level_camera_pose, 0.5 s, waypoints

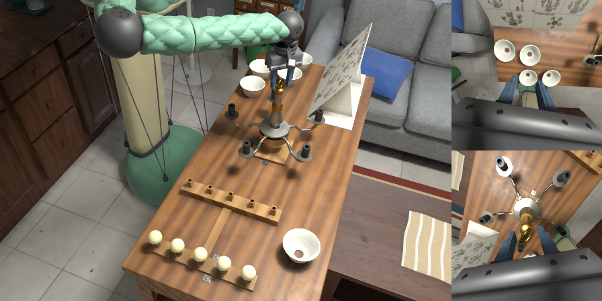R 192 790 1082, 0 100 0, -95 0 -32, 44. L 305 749 1530, 0 100 0, -52 0 -85, 38. Camera 1101, 1 72 70, 100 -1 0
R548697520500600500405500468044 L576687633500600500448500415038

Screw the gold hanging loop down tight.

R548697521500600499478499403044
